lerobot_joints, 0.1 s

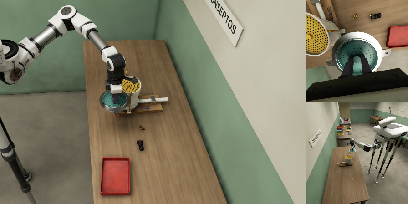R joints -23 109 88 110 72 86 -66, 624 -255 230, 0 0 -100, -36 -93 -1, 22. Torso joints 674. Base. Camera 182 -1041 1200, 45 52 -73, 83 -54 13
{"j1.pos": -23.0, "j2.pos": 108.7, "j3.pos": 88.2, "j4.pos": 109.9, "j5.pos": 72.0, "j6.pos": 85.6, "j7.pos": -65.6, "grip.pos": 20, "t1.pos": 674.0, "forward.pos": 0.0, "left.pos": 0.0, "turn_left.pos": 0.0}

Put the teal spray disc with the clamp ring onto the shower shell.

{"j1.pos": -27.0, "j2.pos": 107.6, "j3.pos": 84.8, "j4.pos": 107.9, "j5.pos": 72.0, "j6.pos": 89.7, "j7.pos": -60.8, "grip.pos": 0, "t1.pos": 674.6, "forward.pos": 0.0, "left.pos": 0.0, "turn_left.pos": 0.0}
